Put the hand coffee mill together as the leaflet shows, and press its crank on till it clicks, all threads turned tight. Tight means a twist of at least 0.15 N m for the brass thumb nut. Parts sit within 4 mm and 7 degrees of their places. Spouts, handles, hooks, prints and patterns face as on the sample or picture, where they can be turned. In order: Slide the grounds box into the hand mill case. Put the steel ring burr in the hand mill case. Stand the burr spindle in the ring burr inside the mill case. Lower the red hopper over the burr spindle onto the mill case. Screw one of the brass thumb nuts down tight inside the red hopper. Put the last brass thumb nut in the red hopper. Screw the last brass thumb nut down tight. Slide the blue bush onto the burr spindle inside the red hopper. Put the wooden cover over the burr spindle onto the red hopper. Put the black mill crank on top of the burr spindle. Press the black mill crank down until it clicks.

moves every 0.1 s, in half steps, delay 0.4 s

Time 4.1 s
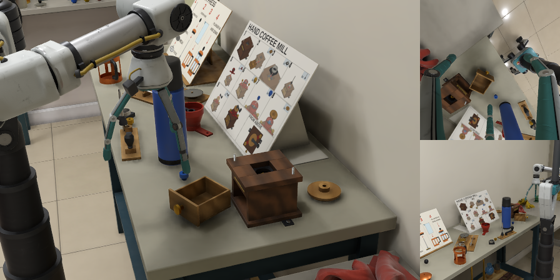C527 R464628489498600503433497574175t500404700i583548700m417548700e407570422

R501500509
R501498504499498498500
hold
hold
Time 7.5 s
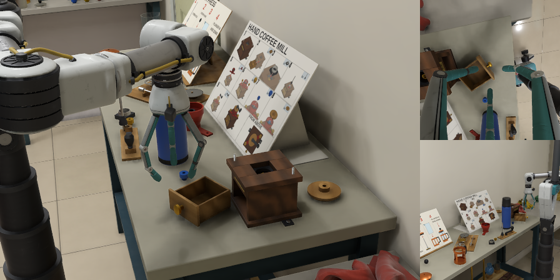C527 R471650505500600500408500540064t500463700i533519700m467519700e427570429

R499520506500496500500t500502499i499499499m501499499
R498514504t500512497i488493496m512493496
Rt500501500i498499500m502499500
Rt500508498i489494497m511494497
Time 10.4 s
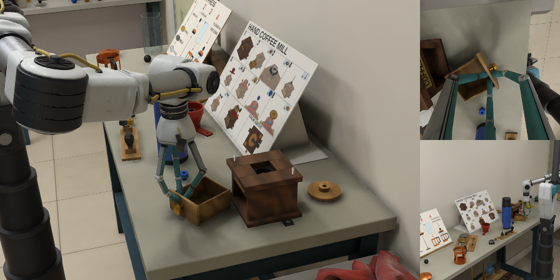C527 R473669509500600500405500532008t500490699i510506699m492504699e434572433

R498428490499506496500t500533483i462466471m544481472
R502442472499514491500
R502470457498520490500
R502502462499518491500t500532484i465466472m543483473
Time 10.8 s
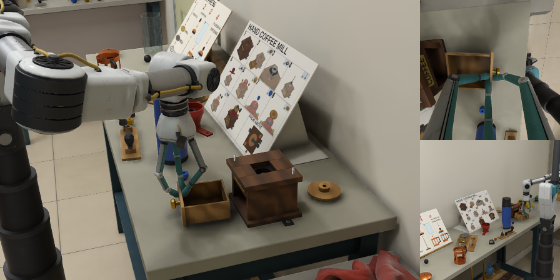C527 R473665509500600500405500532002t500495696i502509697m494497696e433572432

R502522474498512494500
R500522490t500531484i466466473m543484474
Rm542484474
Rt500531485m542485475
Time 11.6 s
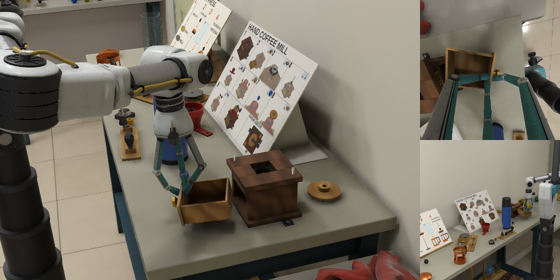C527 R474662502506600498409506542002t500495696i500509697m494495696e426570429

R502500503495480506500t500530485
R505504504491464511500m541485475
R507508507487450516500
R509508506487444519500t500531485m542485475
R507508507489446520500i466467473m542484475
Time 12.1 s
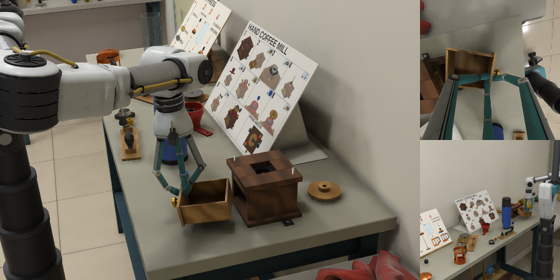C527 R474662502506600498409506541002t500495696i500509697m494495696e426570429

R505506504491458516500
R501502502495474511500
R498498501498488504500m542485475
Ri467467474
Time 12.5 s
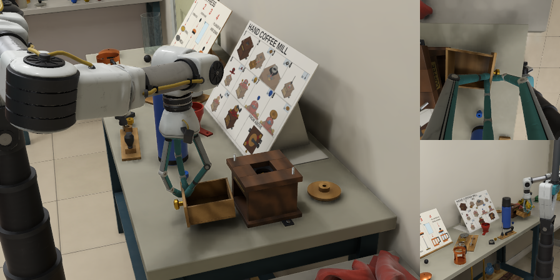C527 R475663502499600493402501519002t500495696i500509697m494495696e433571432

Rt500530485
hold
hold
Rt500531485
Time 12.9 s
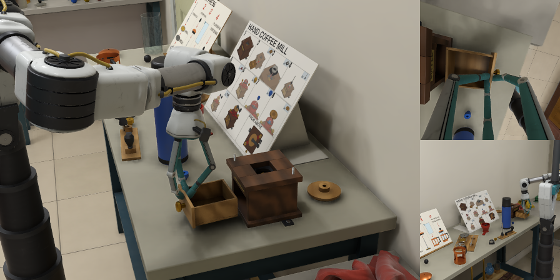C527 R476664502493599489400493500002t500495696i500509697m494495696e437573435

Ri466467473
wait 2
R508502504i467467474
R518508505t500530485
R525508507500498500500
R523506506
R520500503t500531485
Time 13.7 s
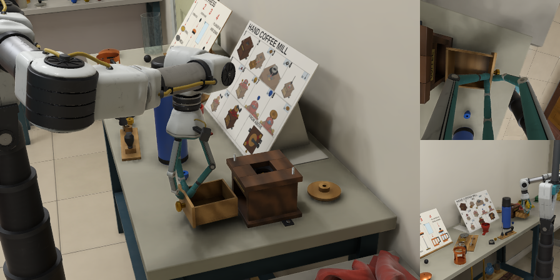C527 R476664502494599489400493500002t500495696i500509697m494495696e437573435

R513498501500500497500i466467473
R512496504500504497500
R511496509500506497500
R510496510500506500500
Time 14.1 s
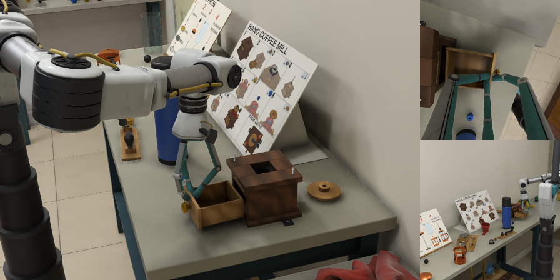C527 R480666503493599489400493499002t500495696i500509697m494495696e440574437

Rt500530485i467467474
hold
hold
Rt500531485
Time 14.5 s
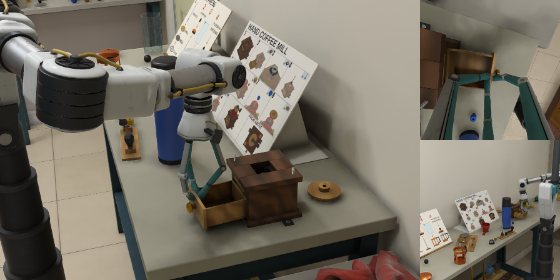C527 R482666503494599489400494501002t500495696i500509697m494495696e441574438

Ri466467473
R502498506499504498500
R512498514499508498500
R520498518500518497500
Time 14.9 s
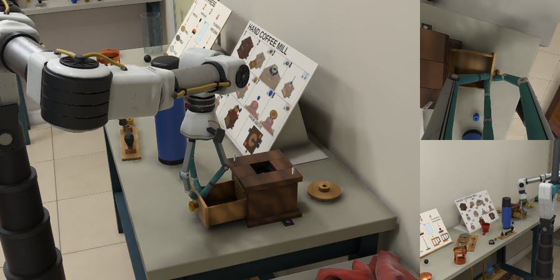C527 R483666504493599489400493502002t500495696i500509697m494495696e442574438

R521496517502530496500t500530485i467467474
R520496511504542492500
R517496507506548491500
R518496505505550489500t500531484i466467473
R518498505506550491500t500532484i465466472m542483474
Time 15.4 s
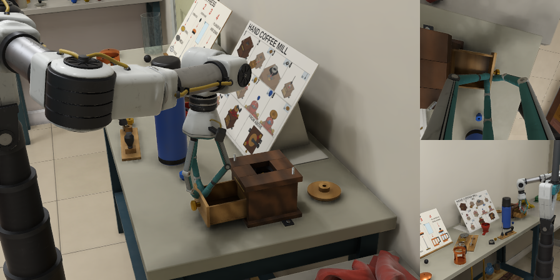C527 R485666505493599489400494506002t500495696i500509697m494495696e444575440

R517498503506550491500i464466472
R517498503507550493500i462466471m543481473
R516496501507550493500t500533483i461466470
R517496503507552493500i460467470
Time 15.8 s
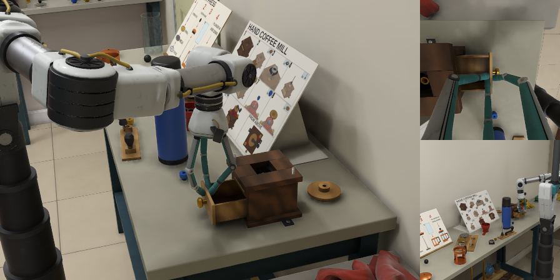C527 R489666507496600494405498533001t500495696i502509697m494497696e443575440

R520496503508544487500t500532484
R520498503509528479500t500533483i458467469
R515498504510514476500i456468468m542479472
R510498503506506481500
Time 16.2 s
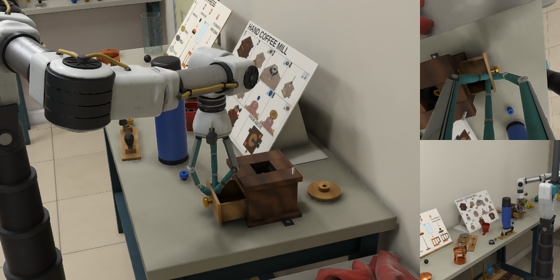C527 R492666508498600497416500554001t500495696i505508698m495498696e443575439

hold
R501496502
hold
hold
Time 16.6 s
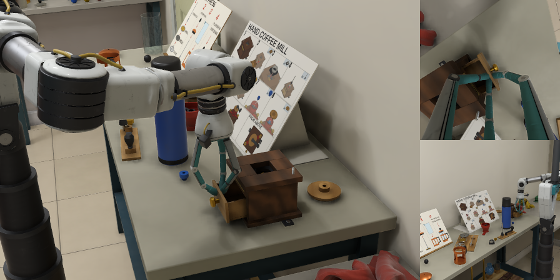C527 R496666509508600503428504569000t500495696i507507698m496499696e439574436

Rt500526488i465475479m533483481
Rt500509497i487491495m512494495
Rt500499500i500500501m499500500
R497498500i500501500m499501500
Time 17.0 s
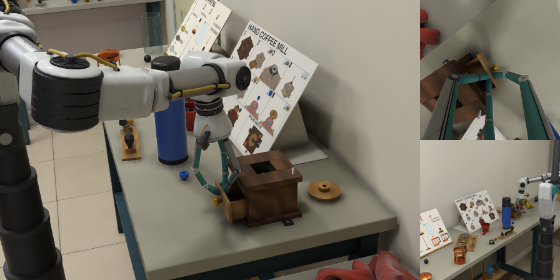C527 R497666509511599503428505569000t500495696i508507698m496499696e439574436

Rt500499499i500500499m499501499
Rt500499500i500500499
Rt500497500i501500499m499501500
hold
hold
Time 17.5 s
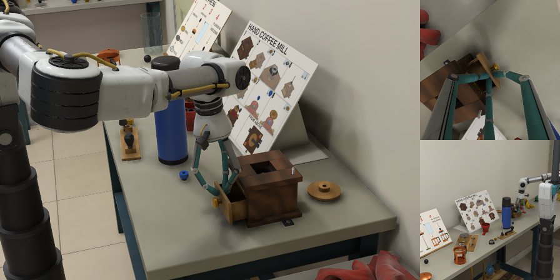C527 R497666509511599503428506569006t500492696i511509700m493501697e439574436

hold
R497494502
R495482503
R488468501
R461466496501498494500
R433476491504498488500
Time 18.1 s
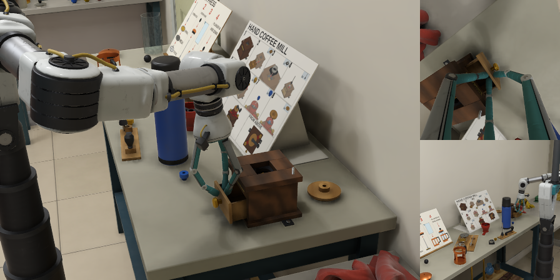C527 R497666509511599503428506570010t500489696i512509699m492502697e439574436

R420504487504500488500i501501500m497502500
R430532491504500488500t500497502i502500501m495504502
R459552497t500496502m495505502
R491554504t500495502i502499500m496504502
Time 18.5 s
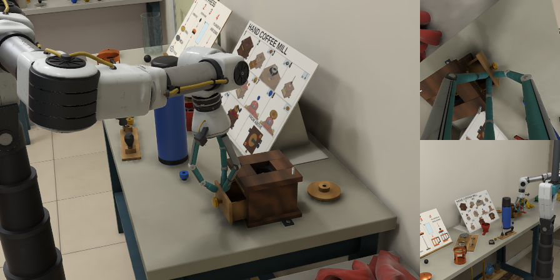C527 R495663509511599503428506569010t500489696i512509699m492502697e437573435

R519540509i501499500m497503501
R539520514t500498501
R543504516
R539498514
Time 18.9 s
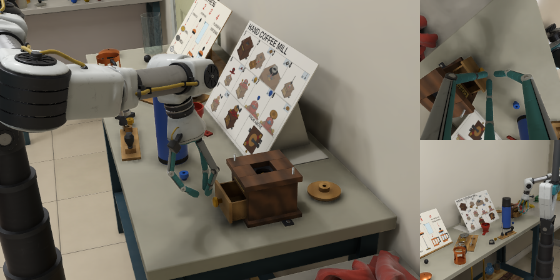C527 R485667507519598505429510569017t500486698i514509700m487506698e429570430

R530496511
R523496508
hold
hold
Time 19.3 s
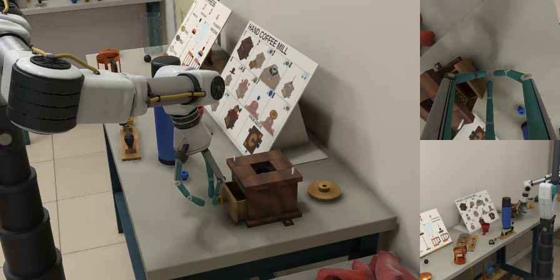C527 R490671509518598505428510569021t500483699i515509699m485508699e433572432

R501498502
Rt500499500
hold
hold
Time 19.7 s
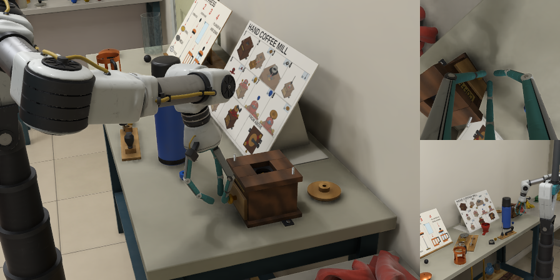C527 R494671510518598505428510569021t500484699i515509699m485508699e436573434

R484486499500500500500t500497501
R473470497
R472434498
R480402507500500503500t500501500
R495382528498500504500
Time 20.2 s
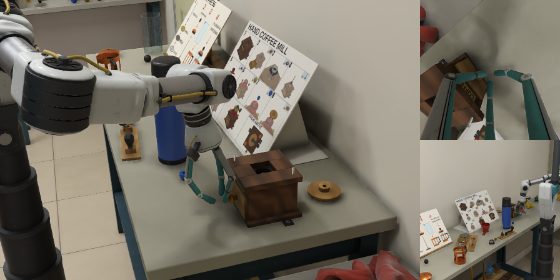C527 R495671510518598505429510569020t500485699i515509699m485508699e436573434

R507380551497498507500
R517396581497498507500
R522416602497496507500e592510565
R526440621497496507500e606506585
